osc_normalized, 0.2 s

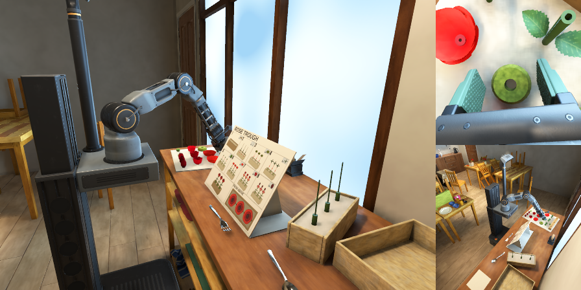R 632 266 41, 49 40 -77, 63 -78 0, 72. Base. Camera 33 -1050 500, 37 88 -28, 92 -39 0

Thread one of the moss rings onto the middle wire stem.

[-0.001, 0.002, -0.031, 0.000, 0.000, 0.000, -0.53, 0.000, 0.000, 0.000]
